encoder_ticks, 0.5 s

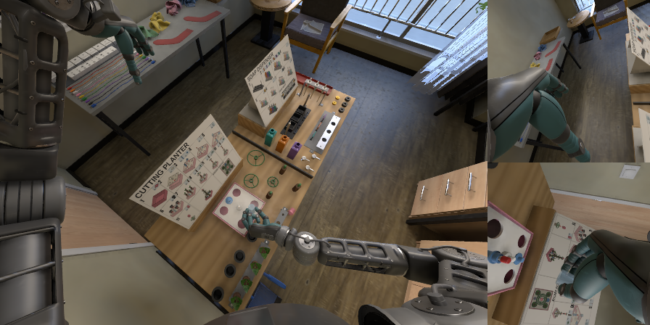R joints -2 59 -66 136 -40 -26 -6, 296 -57 236, 87 14 -48, -16 99 0, 19, tips 15 29 124, 24 62 125, 6 62 126, -10 43 56. L joints 79 27 -43 77 50 -94 22, 679 185 601, 0 0 -100, -98 18 0, 96, tips 15 12 123, 21 -106 124, 4 -106 125, -13 -107 122. Torso joints 553. Base. Head -10 66. Camera 219 -10 894, 40 -7 -91, -17 -99 0
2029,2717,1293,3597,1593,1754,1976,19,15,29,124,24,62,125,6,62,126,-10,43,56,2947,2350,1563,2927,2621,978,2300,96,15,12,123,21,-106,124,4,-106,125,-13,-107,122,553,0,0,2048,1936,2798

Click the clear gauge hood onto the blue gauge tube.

1869,2559,1363,3369,953,1738,2386,4,18,56,114,22,49,121,6,47,119,-10,43,56,2946,2350,1563,2928,2621,977,2300,96,15,12,123,21,-106,124,4,-106,125,-13,-107,122,553,0,0,2048,1938,2797
